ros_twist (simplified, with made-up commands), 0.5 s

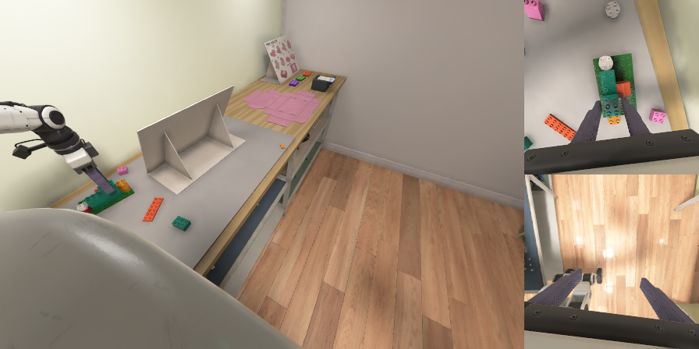R 330 -361 307, 0 0 -100, -16 -99 0, 128. L 233 723 72, 0 0 -100, 22 98 0, 43. Base. Head 30 46. Camera 140 40 564, 60 35 -72, 50 -87 0

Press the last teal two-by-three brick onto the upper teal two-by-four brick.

right_twist: {linear: {x: 0.000, y: 0.000, z: 0.000}, angular: {x: 0.00, y: 0.00, z: 0.00}}
right_gripper: {position: 0.128}
left_twist: {linear: {x: -0.002, y: -0.031, z: 0.061}, angular: {x: 0.00, y: 0.00, z: -0.13}}
left_gripper: {position: 0.043}
cmd_vel: {linear: {x: 0.000, y: 0.000}, angular: {z: 0.000}}
head: {pan: 0.00, tilt: 0.00}
